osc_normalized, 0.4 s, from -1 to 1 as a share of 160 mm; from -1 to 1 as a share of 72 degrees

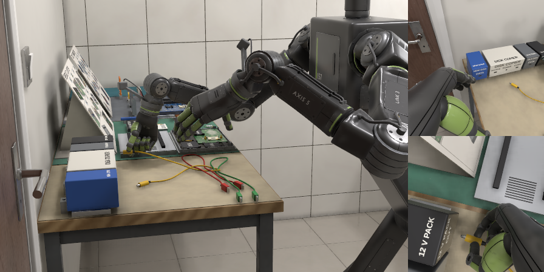R 624 -218 33, 46 54 -70, -9 -76 -64, 1, tips 18 34 106, 19 56 108, 6 45 62, -10 43 56, -22 42 51. L 467 188 202, 1 -58 -82, -100 -2 0, 96, tips 15 12 123, 21 -106 124, 4 -106 125, -13 -107 122, -28 -104 102. Base. Camera 688 1448 515, -17 -95 -25, -98 18 -2

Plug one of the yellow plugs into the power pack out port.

[0.005, -0.001, -0.002, 0.000, 0.000, 0.000, 1.00, 0.000, 0.000, 0.000, 0.000, 0.000, 0.000, 0.000, 0.000, 0.000, 0.000, 0.000, 0.000, 0.000, 0.000, 0.000, -0.003, 0.000, 0.001, 0.000, 0.000, 0.000, -1.00, 0.000, 0.000, 0.000, 0.000, 0.000, 0.000, 0.000, 0.000, 0.000, 0.000, 0.000, 0.000, 0.000, 0.000, 0.000, 0.000, 0.000, 0.000]
